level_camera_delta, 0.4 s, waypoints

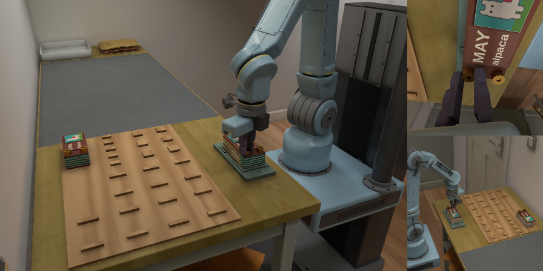R 105 400 728, -1 100 0, 72 1 69, 15. Camera 1247, 0 45 89, 100 1 0

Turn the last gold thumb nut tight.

R502500495499589500485
